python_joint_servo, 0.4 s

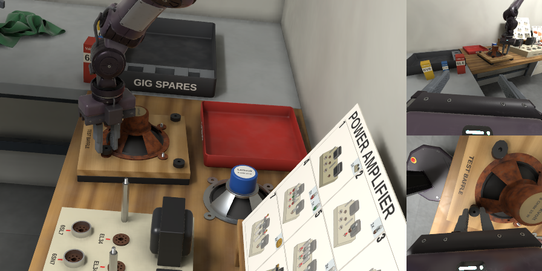R joints 71 45 -120 103 -49 -22 -109, 345 -206 60, 0 0 -100, 95 -30 0, 24. L joints 12 68 -63 66 8 73 -139, 408 350 162, 38 -91 -15, -93 -37 -8, 110. Torso joints 903. Base. Camera -425 -1094 840, 66 53 -53, 67 -73 10
right.servo_j([1.235, 0.788, -2.099, 1.794, -0.856, -0.388, -1.909])
right.gripper.move(0.024)
left.servo_j([0.207, 1.179, -1.091, 1.157, 0.145, 1.271, -2.430])
left.gripper.move(0.110)
torso.move(0.903)
base.move(0.000, 0.000, 0.000)

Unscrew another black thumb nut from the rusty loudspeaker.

right.servo_j([1.303, 0.755, -2.190, 1.799, -0.811, -0.357, -2.274])
right.gripper.move(0.016)
